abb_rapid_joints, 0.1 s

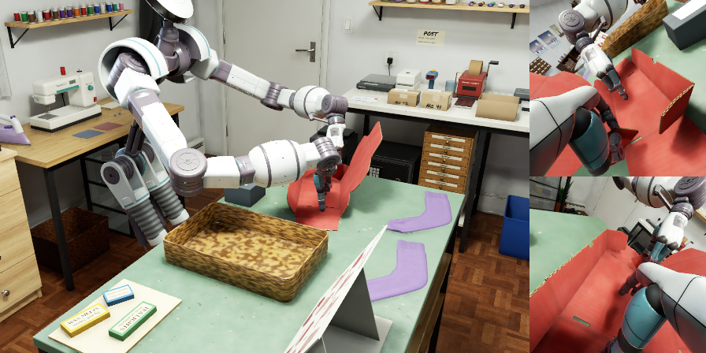R joints 75 36 -59 83 93 -72 -64, 735 -101 21, 7 3 -100, -12 99 2, 74, tips 20 -9 152, 23 117 156, 8 54 93. L joints 71 39 -54 95 76 -65 -37, 738 94 59, 14 2 -99, -23 97 -2, 0, tips 24 -47 132, 28 -65 136, 9 -56 79. Torso joints 498. Base. Camera 1055 -1731 843, -29 87 -41, 95 32 0
T_ROB_R: MoveAbsJ [74.6,36.0,-58.6,83.1,92.6,-71.7,-64.4], vmax, fine, tool0;
T_ROB_R: g_MoveTo 74.5;
T_ROB_R: Set_thumb [19.7,-9.1,151.8];
T_ROB_R: Set_index [23.4,117.2,155.9];
T_ROB_R: Set_middle [8.4,54.4,93.2];
T_ROB_L: MoveAbsJ [71.1,38.8,-53.7,95.3,75.9,-64.7,-37.3], vmax, fine, tool0;
T_ROB_L: g_MoveTo 0.0;
T_ROB_L: Set_thumb [23.5,-47.2,132.5];
T_ROB_L: Set_index [27.7,-65.1,136.3];
T_ROB_L: Set_middle [8.9,-56.0,78.6];
Set_torso [498.3];
Set_base [0.0,0.0,0.0];

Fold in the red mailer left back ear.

T_ROB_R: MoveAbsJ [74.4,35.3,-59.7,81.9,90.8,-71.1,-64.1], vmax, fine, tool0;
T_ROB_R: g_MoveTo 59.3;
T_ROB_R: Set_thumb [25.6,-5.3,152.7];
T_ROB_R: Set_index [23.4,113.1,156.6];
T_ROB_R: Set_middle [8.8,54.4,93.6];
T_ROB_L: MoveAbsJ [69.8,39.3,-54.2,96.7,74.3,-63.9,-36.9], vmax, fine, tool0;
T_ROB_L: Set_thumb [27.2,-65.5,121.6];
T_ROB_L: Set_index [32.7,-43.7,120.5];
T_ROB_L: Set_middle [8.9,-56.0,78.5];
Set_torso [496.1];
